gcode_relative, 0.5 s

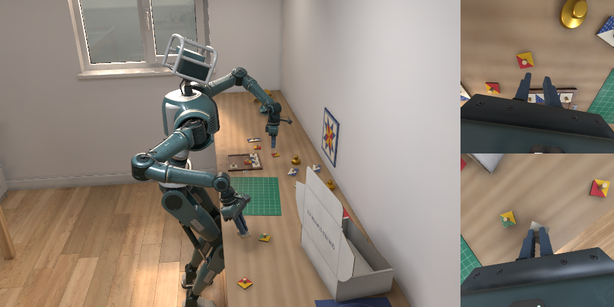R 218 -581 88, 35 -20 -91, -49 -87 1, 10. L 467 172 86, 0 0 -100, -26 -97 1, 25. Base. Camera 93 -1840 1026, 6 90 -44, 100 -8 -3

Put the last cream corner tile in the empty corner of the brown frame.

T1 G91 G1 X0.0 Y0.0 Z0.0 A0.0 B0.0 C0.0 S0.3
M100 (base) -33.5 -1.9 11.9
